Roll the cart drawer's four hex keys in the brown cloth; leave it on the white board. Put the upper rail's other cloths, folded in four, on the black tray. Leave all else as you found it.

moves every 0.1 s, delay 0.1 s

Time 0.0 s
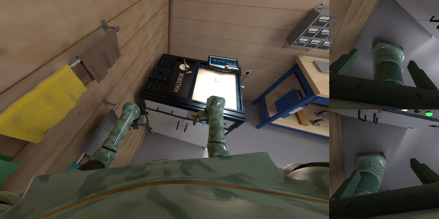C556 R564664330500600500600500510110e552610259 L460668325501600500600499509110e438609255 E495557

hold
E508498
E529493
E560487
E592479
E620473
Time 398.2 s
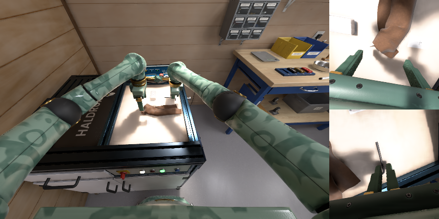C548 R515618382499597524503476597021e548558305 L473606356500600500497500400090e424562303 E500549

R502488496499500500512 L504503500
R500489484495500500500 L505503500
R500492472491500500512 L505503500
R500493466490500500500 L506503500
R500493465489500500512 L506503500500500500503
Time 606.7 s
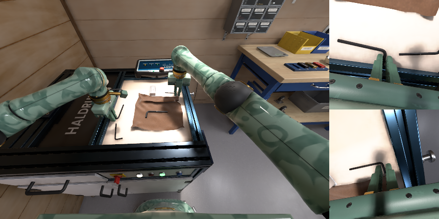C548 R520606372500600500600500493006e547550305 L441605329500600500497500400009e386559282 E500549

hold
L501500500500500500503
L501500500500500500503
L500500500500500500503
R500501500500500501504 L500500500500500500495
R500501500500500501504
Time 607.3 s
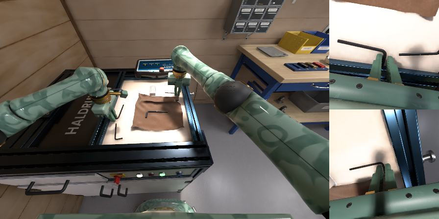C548 R520606372500600499600500493007e547550305 L441605329500600500497500400006e387559282 E500549

hold
R500501500500500500496
hold
hold
hold
L500500500500500500490
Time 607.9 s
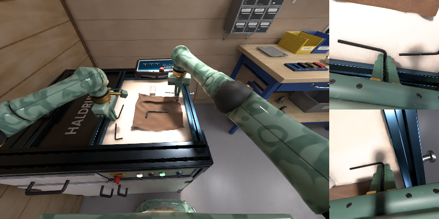C548 R519606372500600499600500493004e547549305 L441605329500600500497500400006e387559282 E500549

hold
hold
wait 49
R500497499 L500494499
R500492499 L501489499
R501489499 L502486500
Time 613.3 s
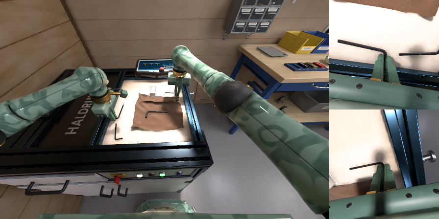C548 R519606372500600499600500493004e547550305 L441604329500600500497500400005e386558282 E500549

R501489498 L503486499500499500500
R503491498 L509490500500493500500
R505492498 L516495500500488500500
R506493497 L520497501500485500500
R506493497 L520496501500484500500e512498512
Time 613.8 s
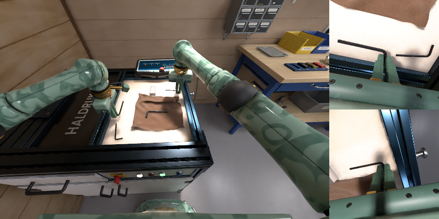C548 R521600371500600500600500493004e551550306 L445599329500600500507500400005e388554285 E500549

R506493497 L519496500500484500500
R505493497 L520496500500485500500
R506493497 L520497500500485499500
R506493497 L520497500501484499500
R506492497 L520496500501484500500
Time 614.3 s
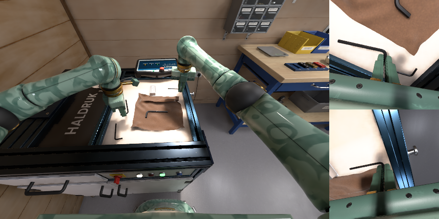C548 R524597370500600500600500493004e557551306 L456597330500600500536500407005e395552292 E500549

R506493497 L520496500500485500500
R507496497 L522498500500484500500
R507498497 L525501500500484500500
R506498497 L527501501500484499500
R506499498 L527501501500484499500
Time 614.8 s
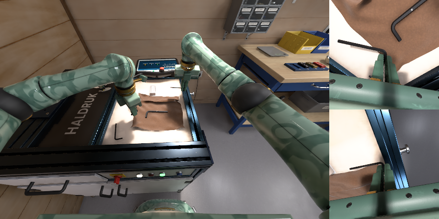C548 R527594369500600500600500494004e561552306 L468596330500600500563500422005e404548298 E500549

R506499498 L526500500500485500500
R506499497 L527500500501484500500e522499509
R507499497 L527501500501484500500
R507499498 L526501500500484499500
R506498498 L526501501500484499500
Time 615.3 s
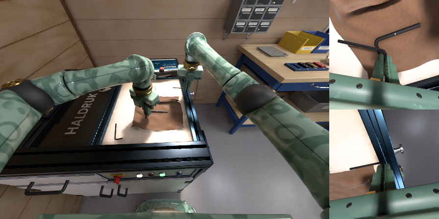C548 R531594368500600500600500493004e565553306 L483597330500600500584500446005e416547303 E500549

R506498497 L526501501501484500500
R507499497 L527501500501484500500
R507499498 L527500500500485499500
R506498498 L526500501500485499500
R505498497 L525501501500485500500
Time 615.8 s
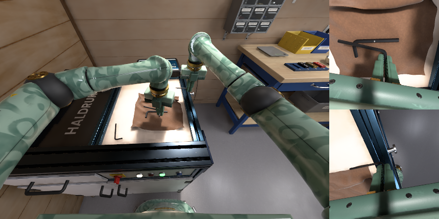C548 R534593367500600500600500493004e569554305 L498598331500600500596500474005e429544307 E500549

R504499498 L519504500500488500500
L512506499501492499500
L507507500501495499500
L506507500500495500500
L504504499
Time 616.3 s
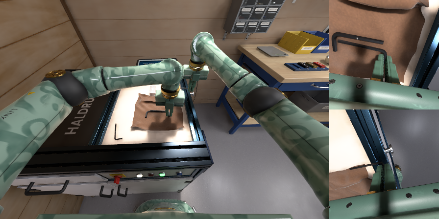C548 R536593366500600500600500493004e571554305 L507601331501600500600499494005e438544307 E500549

hold
hold
hold
hold
hold
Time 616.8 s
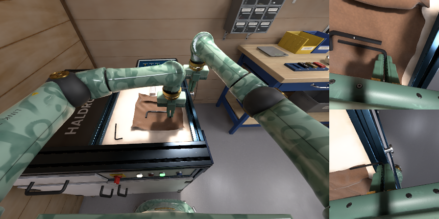C548 R536593366500600500600500493004e571554305 L508602331500600500600500496005e439544307 E500549

hold
L500499499
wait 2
L500501499
L500503500
L500504500
L500503500
L500502500
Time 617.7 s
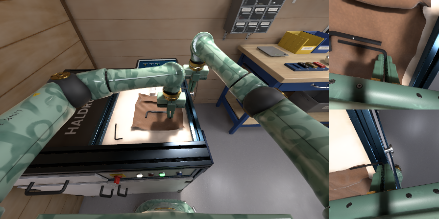C548 R536593366500600500600500493004e571554305 L508603331500600500600500496005e440545307 E500549

L500501500
L500501500
L501501500
hold
L500500500
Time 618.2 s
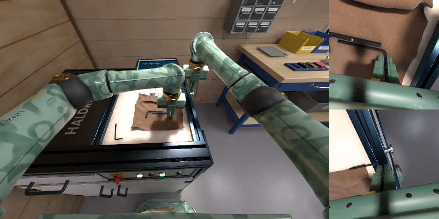C548 R536593366500600500600500493004e571554305 L508604332500600500600500496005e440546307 E500549

hold
hold
L500500499
hold
L500500499
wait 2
L500500499500500500509
hold
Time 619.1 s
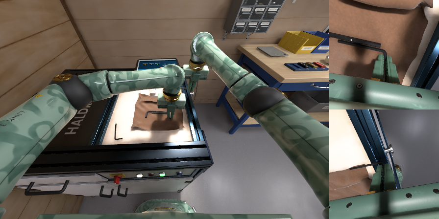C548 R536593366500600500600500493004e571554305 L508605332500600500600500496005e440546307 E500549

L500500499500500500510
L500499500500500500504
L500499500500500500497
L500500499500500500504
L500497499
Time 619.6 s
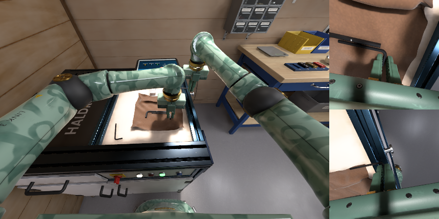C548 R536593366500600500600500493004e571554305 L508605332500600500600500496014e440546307 E500549

L499491499
L499487499
L499487499
L499490499
hold
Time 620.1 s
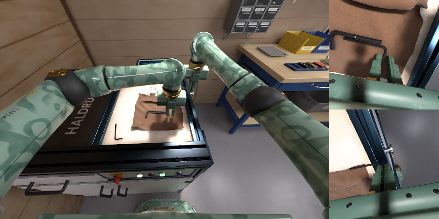C548 R536593366500600500600500493004e571554305 L508600331500600500600500496013e439543308 E500549

hold
hold
L490497495500506500500e489504499
L479495490500513500500
L475495489500516500500
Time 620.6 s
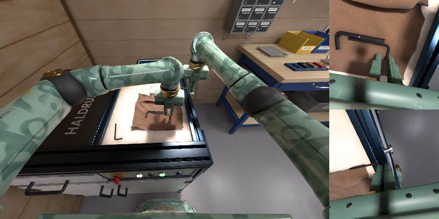C548 R536593366500600500600500493004e570554305 L505599330500600500599500490013e437543307 E500549

L475496489500516500500
L475496489500516500500
L475495489500516501500
L476495489500516501500
L476495489499516500500
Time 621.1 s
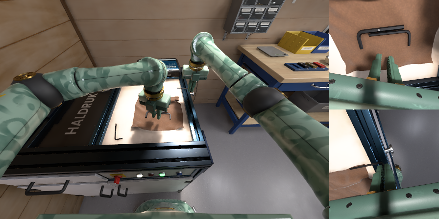C548 R536593366500600500600500493004e571554305 L491596325500600501592500460013e422544305 E500549

L475495489499516500500
L475495489500516501500
L476498487500517501500
L477502485500518501500e478510489
L477503485499518500500
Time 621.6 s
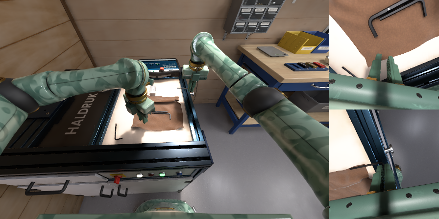C548 R536593366500600500600500493004e571554305 L478595318500600501575500433013e409544301 E500549

L477503485499518500500
L478503484500518501500
L478503484500517501500
L477503484500517500500
L477503485500518500500
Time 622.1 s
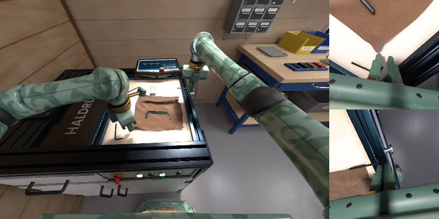C548 R536593366500600500600500493004e571554305 L465596310500600500548500412013e396549293 E500549

L477503484499518501500
L479503485499517501500
L488502491500510500500
L496500497500503500500
hold
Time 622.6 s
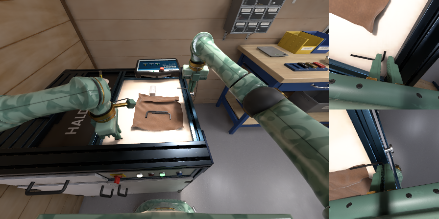C548 R536593366500600500600500493004e571554305 L456598304501600500522500403013e386552284 E500549

hold
L499504499
L498509498500499500500
L497510497500498500500
L497509497
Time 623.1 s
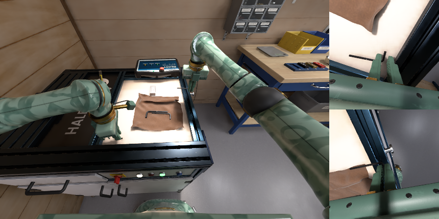C548 R536593366500600500600500493004e571554305 L455600303500600500523500403013e385553283 E500549

L499507498
L500505499
L500504499e501507499
L500504500
L500504500
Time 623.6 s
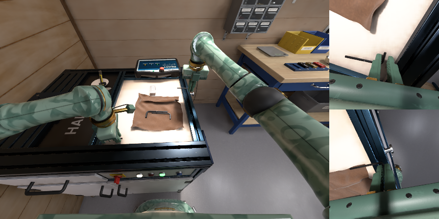C548 R536593366500600500600500493004e571554305 L454604303500600500524500403013e385556281 E500549

L500503499
L500502499
hold
hold
L501500500
L502501500500500500497
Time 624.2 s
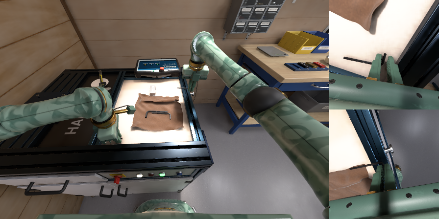C548 R536593366500600500600500493004e571554305 L454605303500600500524500403014e385557281 E500549

hold
hold
hold
L501501500500500500497
hold
L500501499500500500495
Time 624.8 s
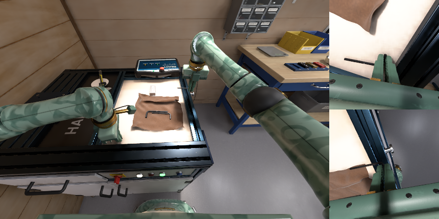C548 R536593366500600500600500493004e571554305 L454605303500600500524500403005e385557282 E500549

L500501499
hold
hold
L500496500
L500492500
L500489501
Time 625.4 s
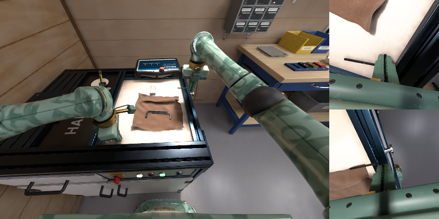C548 R536593366500600500600500493004e571554305 L455604303500600500524500403004e385556282 E500549

L500488501
L501488501
L501490501500501500500
L504493504500507500500
L507496507500514500500
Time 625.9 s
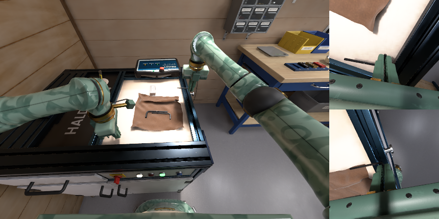C548 R536593366500600500600500493004e571554305 L455599304500600500523500403004e385552283 E500549

L508497509500517500500
L508497509500517500500
L508497508501517500500
L508498509501517500500
L509498509500517500500
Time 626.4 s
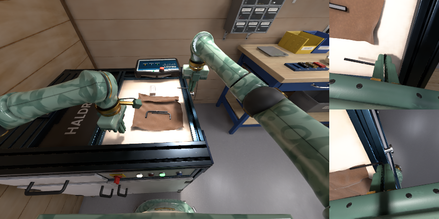C548 R536593366500600500600500493004e571554305 L459597309500600500490500401004e390553287 E500549

L508497509500517500500e511507506
L508497508501517500500
L508498508501517500500
L508498509500517500500
L509497509500517500500
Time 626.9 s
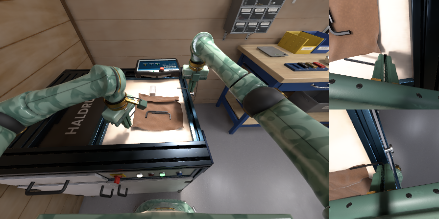C548 R536593366500600500600500493004e571554305 L464596314500600500458500409004e396556291 E500549

L509499508501517500500
L510501508501518500500
L511501508500518500500
L511501508500517500500
L512501507500517500500e514511504
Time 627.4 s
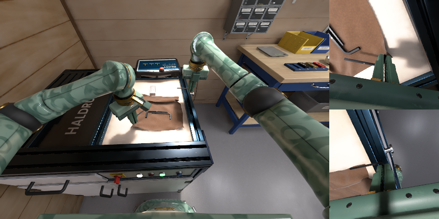C548 R536593366500600500600500493004e571554305 L470596319500600500430500429004e403559295 E500549

L511501507501518500500
L511502508501518500500
L511502508500517500500
L511501508500517500500
L511501508501518500500e511501505
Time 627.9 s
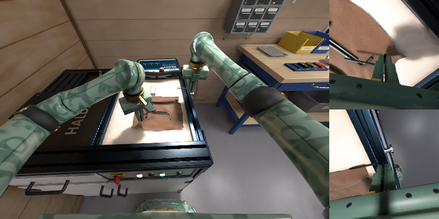C548 R536593366500600500600500493004e571554305 L476597323500600499410499456004e411563297 E500549

L511501507501518499500e511501504
L511501507500517499500
L511502508500517500500
L511502508501517500500e512500504
L508504505501512500500
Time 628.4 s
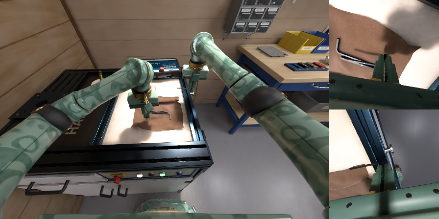C548 R536593366500600500600500493004e571554305 L482598328500600499401500489004e418565299 E500549

L504506502500507500500
L502507501500506500500
L502506501500505500500
L502504501500503500500
hold
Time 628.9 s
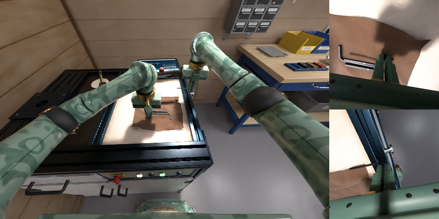C548 R536593366500600500600500493004e571554305 L484602330500600500400500503004e421567299 E500549

hold
hold
L499501500
L499503500
L499503501
L499503501501501500500
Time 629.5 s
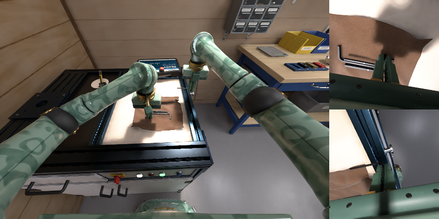C548 R536593366500600500600500493004e571554305 L484602330500600500400500503004e422568299 E500549

L500503501
L500502500
L500501500
L500501500
hold
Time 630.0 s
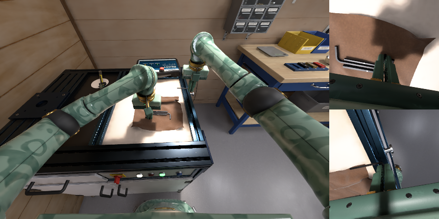C548 R536593366500600500600500493004e571554305 L484604331500600500400500504004e422570298 E500549

hold
hold
L500500500
L500500501
hold
hold
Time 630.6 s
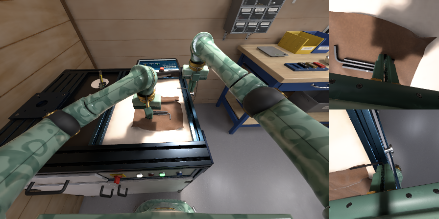C548 R536593366500600500600500493004e571554305 L484605331500600500400500504004e422570298 E500549

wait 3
L500500500500500500510
L501500500500500500503
L501499499500500500494
hold
L500499500500500500503
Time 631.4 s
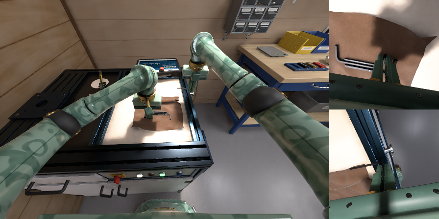C548 R536593366500600500600500493004e571554305 L484605331500600500400500504007e423570298 E500549

L501500500
L502499499500500500503
hold
L501497499
L501492499
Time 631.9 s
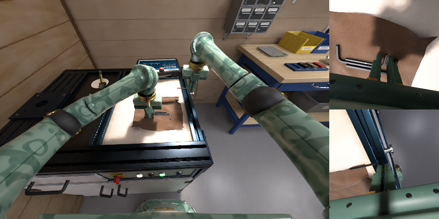C548 R536593366500600500600500493004e571554305 L485604331500600500400500504012e423570298 E500549

L500488499
L500488499
L500491499
hold
hold
